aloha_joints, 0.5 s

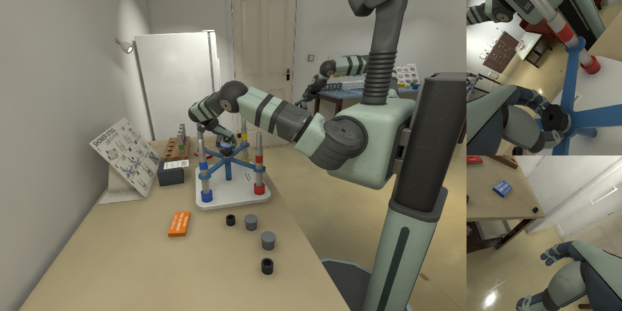R joints 157 53 39 119 67 0 -20, 477 -322 222, -1 0 -100, 97 -26 -1, 64, tips 12 0 105, 20 77 105, 5 77 106, -9 34 55. L joints 119 18 18 60 -39 -84 -90, 531 170 161, 0 0 -100, 60 80 0, 31, tips 12 -17 104, 21 -63 106, 5 -59 105, -8 -36 47. Torso joints 593. Base. Camera -149 755 521, 68 -62 -40, -69 -72 -5
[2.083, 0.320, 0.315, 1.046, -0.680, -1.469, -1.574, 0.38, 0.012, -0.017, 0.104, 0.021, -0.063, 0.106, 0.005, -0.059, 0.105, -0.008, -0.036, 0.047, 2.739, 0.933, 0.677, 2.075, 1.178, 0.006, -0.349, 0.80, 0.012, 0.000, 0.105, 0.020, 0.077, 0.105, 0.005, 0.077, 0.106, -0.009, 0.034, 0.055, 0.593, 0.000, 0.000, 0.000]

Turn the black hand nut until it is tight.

[2.102, 0.330, 0.299, 1.079, -0.670, -1.418, -1.537, 0.20, 0.014, -0.042, 0.097, 0.018, -0.047, 0.102, 0.005, -0.048, 0.101, -0.008, -0.036, 0.047, 2.739, 0.933, 0.677, 2.075, 1.177, 0.006, -0.349, 0.80, 0.013, 0.000, 0.105, 0.020, 0.077, 0.105, 0.005, 0.078, 0.105, -0.009, 0.034, 0.055, 0.593, 0.000, 0.000, 0.000]
